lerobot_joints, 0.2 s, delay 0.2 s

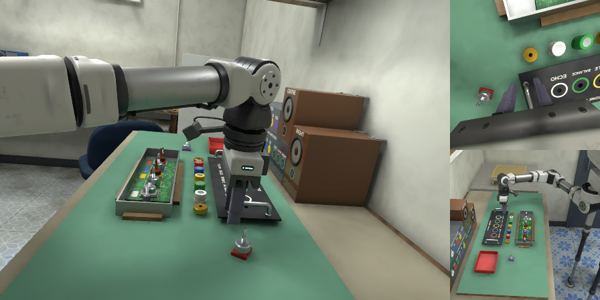R joints 71 93 -83 93 -83 95 -148, 738 -207 40, 1 7 -100, 16 98 7, 35. Torso joints 572. Base. Camera 579 -616 272, 29 92 -27, 95 -27 12
{"j1.pos": 70.6, "j2.pos": 93.4, "j3.pos": -83.1, "j4.pos": 92.7, "j5.pos": -82.6, "j6.pos": 94.7, "j7.pos": -147.8, "grip.pos": 32, "t1.pos": 572.2, "forward.pos": 0.0, "left.pos": 0.0, "turn_left.pos": 0.0}

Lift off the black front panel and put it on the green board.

{"j1.pos": 70.5, "j2.pos": 94.2, "j3.pos": -82.2, "j4.pos": 92.3, "j5.pos": -81.6, "j6.pos": 95.4, "j7.pos": -147.9, "grip.pos": 32, "t1.pos": 572.3, "forward.pos": -0.2, "left.pos": 0.0, "turn_left.pos": 0.0}
